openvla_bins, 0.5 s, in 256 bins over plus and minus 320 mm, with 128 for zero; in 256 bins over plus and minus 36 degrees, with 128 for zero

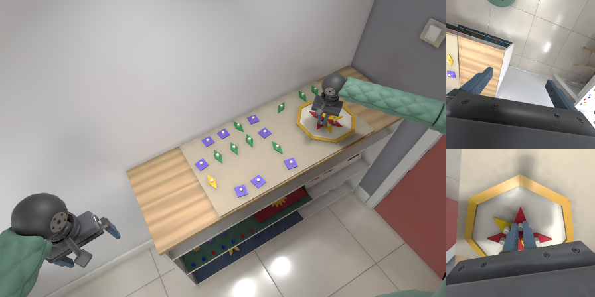R 434 -120 1197, 8 57 81, -91 -30 30, 11. L -322 247 675, 8 58 81, -83 49 -26, 110. Base. Camera 990, -8 -57 -82

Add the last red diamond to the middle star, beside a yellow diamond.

129 130 131 128 128 128 0 128 128 128 128 128 128 255 128 128 128
